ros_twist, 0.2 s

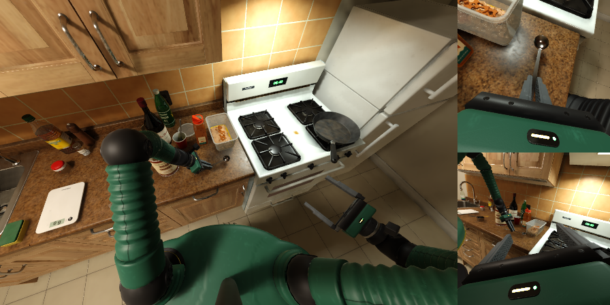R 303 -315 1179, 72 69 -7, 66 -64 40, 110. L 530 121 949, 27 -50 -82, -88 -47 0, 10. Base. Camera 105 0 1704, 57 1 -82, 2 -100 0

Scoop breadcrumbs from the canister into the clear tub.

right_twist: {linear: {x: 0.000, y: 0.000, z: 0.000}, angular: {x: 0.00, y: 0.00, z: 0.00}}
right_gripper: {position: 0.110}
left_twist: {linear: {x: -0.093, y: 0.065, z: 0.137}, angular: {x: 0.00, y: 0.00, z: 0.00}}
left_gripper: {position: 0.000}
cmd_vel: {linear: {x: 0.000, y: 0.000}, angular: {z: 0.00}}
